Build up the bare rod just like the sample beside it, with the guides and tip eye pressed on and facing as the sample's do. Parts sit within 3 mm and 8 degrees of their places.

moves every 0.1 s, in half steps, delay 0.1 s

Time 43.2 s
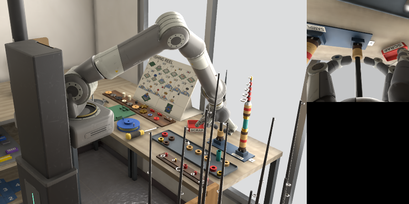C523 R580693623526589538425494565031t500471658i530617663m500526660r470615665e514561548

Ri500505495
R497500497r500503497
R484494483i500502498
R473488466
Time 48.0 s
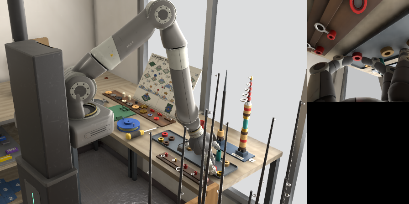C523 R564707567545589500510495599022t500475658i530619662m500520660r470620661e504551574

R501454502i500492506r500492505
R500436504i500492505r500492505
R500422511i500495503r500492505
R499412518i500498501m500491496r500492505
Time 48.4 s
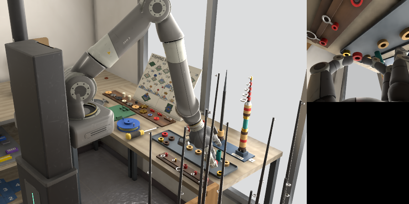C523 R564700567546589500510495599021t500475658i530611668m500520661r470610668e498544572

R499408529i500496502r500492505
R498410538
R498410544
R499410546i500495502r500498501
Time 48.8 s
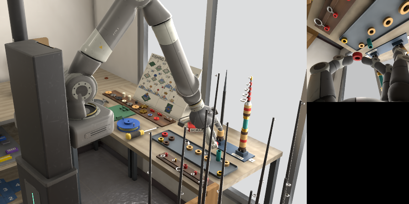C523 R563681572546589500510495599021t500475658i530605672m500520661r470601674e482531572

R498410548
R499410550i500495502e426474520
R501408549i500495502r500499500e432478513
R499408550e439480499
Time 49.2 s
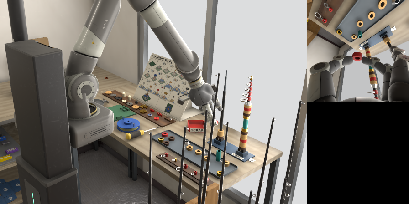C523 R563658584546589500510495599021t500475658i530599674m500520661r470598675e465524575

R499408546e449482491
R500410548r500498501e457484485
R501412549
R501412549
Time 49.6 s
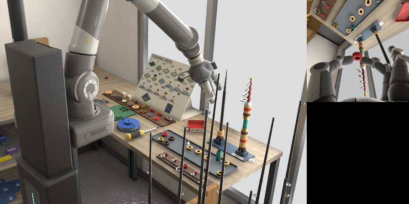C523 R563640593545589500510495599021t500475658i530595676m500520661r470597675e453519573

R506416552
R516424554
R528438558
R538454560
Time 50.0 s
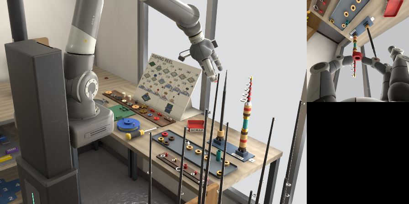C523 R564619606545589500510495599021t500475658i530595676m500520661r470595676e449518572

R546470559
R551484557
R548494548
R540500535
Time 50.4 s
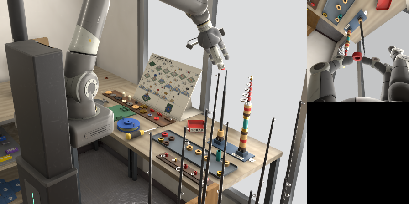C523 R574612618545589499510496599021t500475658i530595676m500520661r470595676e456522581

R525502520
R510502509
hold
hold
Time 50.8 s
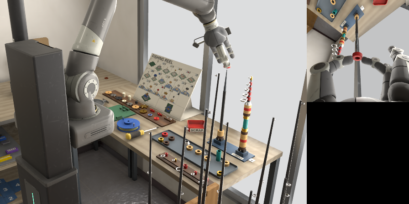C523 R580612624545589499510496599021t500475658i530595676m500520661r470595676e461526586

hold
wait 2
R501498497
hold
hold
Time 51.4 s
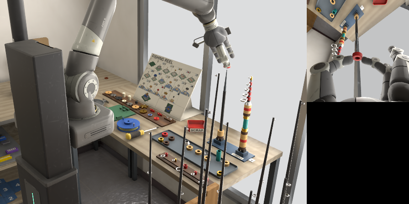C523 R580612624545589500510495599021t500475658i530595676m500520661r470595676e461526586

hold
R501512502496500500500
R501528502492500501500
R499542503
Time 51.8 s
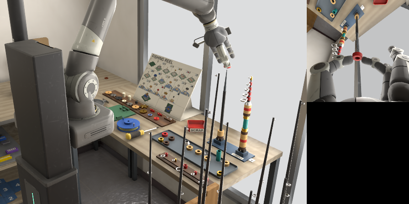C523 R580612623545589499510496599021t500475658i530595676m500520661r470595676e461526587

R500550500498500501500
R499560498
R500568500
R500572500
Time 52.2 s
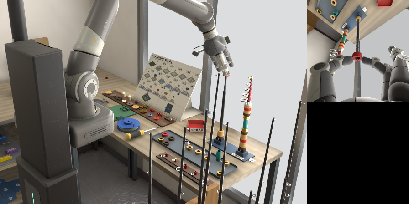C523 R580624624545589496510499599021t500475658i530595676m500520661r470595676e463528590

R499574498
R499574498
R498576501
R498586501e521530535
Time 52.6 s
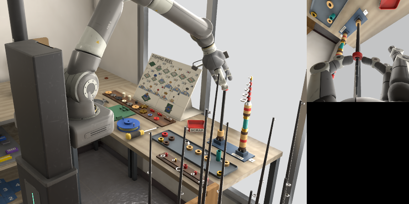C523 R580640624545589496510499599021t500475658i530595676m500520661r470595676e467532595

R500594500e526536537
R500598500
R500598500
R499598498
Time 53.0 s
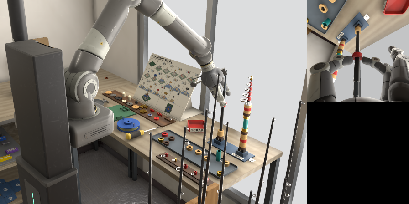C523 R580660624544590496510499599021t500475658i530595676m500520661r470595676e473540602

R498596501
R500586500
R500574500
R499554498
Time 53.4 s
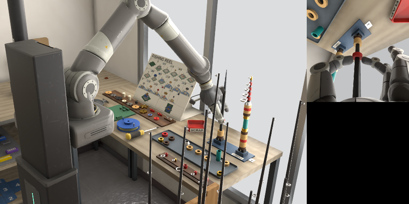C523 R580681624545589496510499599021t500475658i530595676m500520661r470595676e481550609

R498534501
R498514501
hold
hold
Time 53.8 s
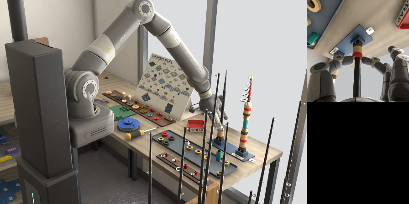C523 R580690624545589496510499599021t500475658i530595676m500520661r470595676e484555611

R500500500
Rt500503498m500496498
Rt500501500m500499500
Rt500498500m500502500
Rt500497500m500503500
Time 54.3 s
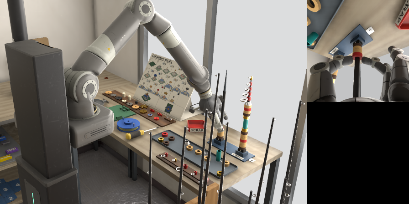C523 R580690624545589496510499599021t500475658i530595676m500520661r470595676e484555611

Rt500495500m500505500
Rt500497500i500513493m500506500r500513493
Ri500517491r500517491
Ri500517490r500519489
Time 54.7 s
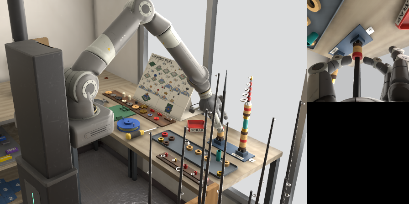C523 R580690624545589496510499599030t500472658i530600673m500525661r470601674e484555611

Ri500516490r500514490
Ri500513490r500508494
Ri500511492m500499500r500505496
Rr500506495
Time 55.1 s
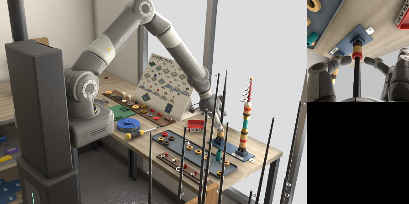C523 R580690624545589496510499599032t500471658i530620661m500527661r470616665e484555611

R487496501i500503497r500505496
R465490504i500505496r500505496
R443486497500496500500r500505496
R429488486500490500500r500504496
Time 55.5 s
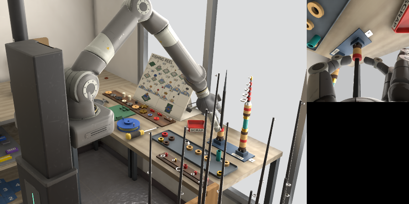C523 R575688624545589497509499600031t500471658i530621661m500526661r470621660e481553611

R441494468500480500500
R464504450503472501500r500502498
R485510441503468501500
R494510442503466501500r500503497
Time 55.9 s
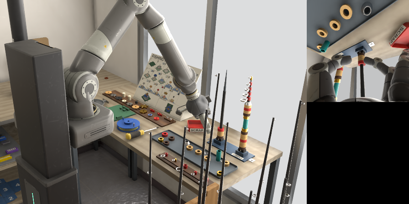C523 R564688618545589503496498600031t500471658i530623658m500526661r470621660e479544603

R493510447503468501500r500505496
R492510445503470501500
R495510446505468502500r500504496e546494397
R495510446505468502500r500501499e542500396
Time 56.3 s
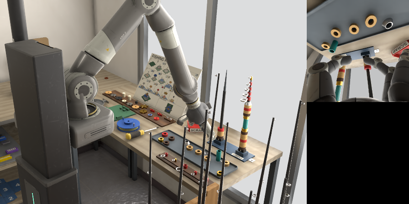C523 R562690605542589517469497595031t500471658i530623658m500526661r470624657e489540583

R492512443503466503500e540504391
R494514442503468501500e536510392
R494524444503468501500e536520403
R494536448503472503500e536530418
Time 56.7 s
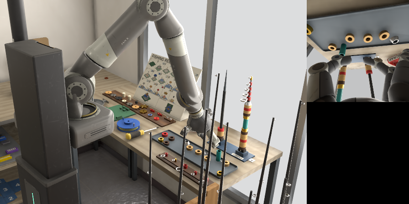C523 R560693593536589528447495584031t500471658i530623658m500526661r470625657e497541562

R497542467503482503500e533534454
R498540484503492501500e528530489
R498522496e515516505
Re504504505
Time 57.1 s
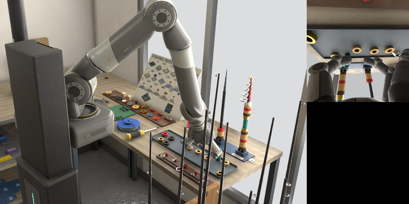C523 R559701587531589534437492577031t500471658i530623658m500526661r470625657e504547551

hold
hold
R500514500
R500526500
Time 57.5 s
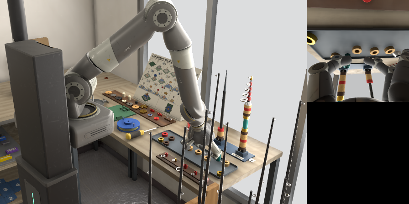C523 R560701587531589534437493578031t500471658i530623658m500526661r470625657e504548552

R501528502
R500524500
R500514500
hold
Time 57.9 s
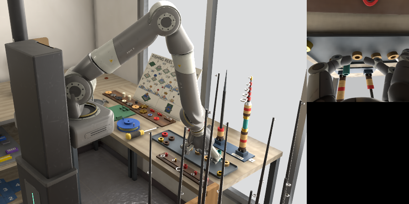C523 R559707587531589534437492578031t500471658i530623658m500526661r470625657e508552555

hold
hold
Rt500505500m500494500
hold
Rt500505500
